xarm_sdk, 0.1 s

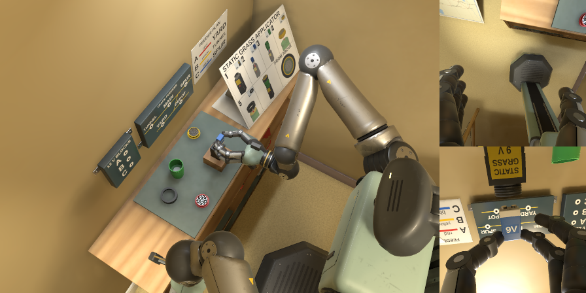R 556 -200 185, 100 -2 0, 2 100 0, 20, tips 0 -21 145, 23 38 147, 0 17 148, -23 38 147. L 408 261 346, 0 0 -100, 0 -100 0, 126, tips 0 76 145, 23 -74 147, 0 -74 147, -23 -74 147. Base. Camera 300 349 1234, 21 -43 -88, -90 -44 0
right.set_servo_cartesian([556.2, -199.5, 185.0, 138.8, 89.7, 137.7])
right.set_gripper_position(135)
right.move_thumb(0.0, -20.5, 144.9)
right.move_index(23.0, 38.1, 146.7)
right.move_middle(0.0, 17.3, 148.4)
right.move_ring(-23.0, 37.9, 146.8)
left.set_servo_cartesian([408.5, 261.4, 346.0, 180.0, 0.1, 0.1])
left.set_gripper_position(850)
left.move_thumb(0.0, 75.7, 144.9)
left.move_index(23.0, -74.1, 146.5)
left.move_middle(0.0, -74.1, 146.5)
left.move_ring(-23.0, -74.1, 146.5)
base.move(0.0, 0.0, 0.0)

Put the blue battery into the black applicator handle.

right.set_servo_cartesian([563.0, -200.0, 178.5, 40.5, 88.6, 39.4])
right.set_gripper_position(34)
right.move_thumb(0.0, -6.3, 139.8)
right.move_index(23.0, 37.8, 146.6)
right.move_middle(0.0, -2.7, 140.2)
right.move_ring(-23.0, 37.3, 146.5)
left.set_servo_cartesian([408.5, 261.4, 345.9, 180.0, 0.1, 0.1])
base.move(0.0, 0.1, 0.0)
